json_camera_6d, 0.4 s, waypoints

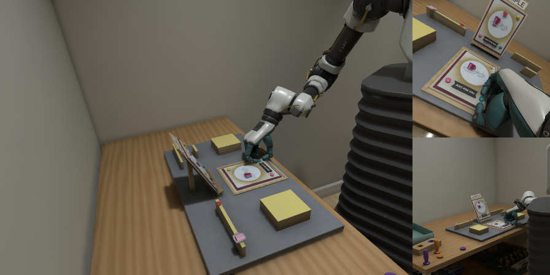R 177 84 815, 12 96 26, -94 19 -27, 9, tips 17 29 106, 18 61 108, 6 43 74, -10 40 66, -22 39 59. Base. Camera 484, -9 -88 -46
{"arm": {"position": [0.177, 0.084, 0.815], "rotation": [0.305, 0.216, -0.927, -0.945, 0.192, -0.266], "gripper": 0.009, "thumb": [0.017, 0.029, 0.106], "index": [0.018, 0.061, 0.108], "middle": [0.006, 0.043, 0.074], "ring": [-0.010, 0.040, 0.066], "little": [-0.022, 0.039, 0.059]}, "base": [0.000, 0.000, 0.000]}

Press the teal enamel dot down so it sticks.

{"arm": {"position": [0.174, 0.084, 0.814], "rotation": [0.305, 0.216, -0.927, -0.945, 0.190, -0.267], "gripper": 0.005, "thumb": [0.018, 0.033, 0.106], "index": [0.018, 0.061, 0.108], "middle": [0.006, 0.043, 0.074], "ring": [-0.010, 0.040, 0.066], "little": [-0.022, 0.039, 0.059]}, "base": [0.000, 0.000, 0.000]}
